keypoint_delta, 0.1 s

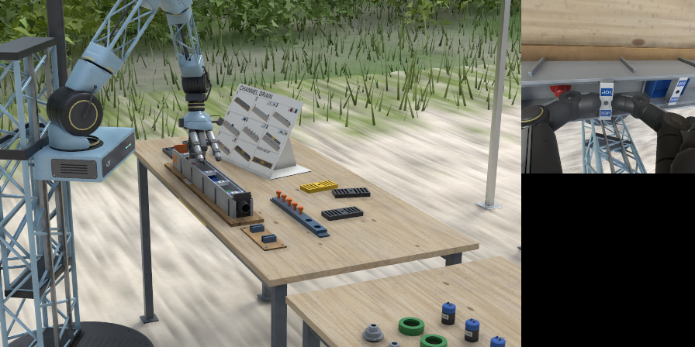R -222 848 2879, 2 97 -24, 39 -23 -89, 11, tips 0 -21 157, 30 126 155, 0 13 160, -30 122 159. Base. Camera 925, 0 30 96, 100 0 0

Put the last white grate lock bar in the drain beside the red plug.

R492501499518498497509503517t500504499i500500500m500493497r500504496 B500500500
